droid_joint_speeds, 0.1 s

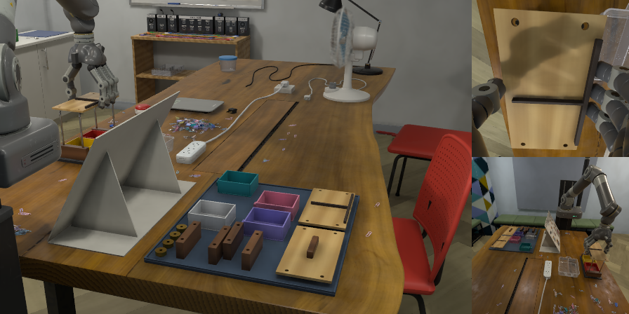R joints -29 45 -20 81 -3 67 79, 677 180 181, 1 0 -100, -2 -100 0, 105, tips 0 -69 175, 30 59 178, 0 59 178, -30 59 178. Torso joints 752. Base. Camera -765 -788 609, 89 30 -35, 32 -95 0

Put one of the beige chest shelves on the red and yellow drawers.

[0.01, 0.05, 0.02, 0.02, 0.04, -0.08, 0.01, 0.41, 0.000, 0.000, 0.000, 0.000, 0.000, 0.000, 0.000, 0.000, 0.000, 0.000, 0.000, 0.000, 0.000, 0.000, 0.000, 0.00]
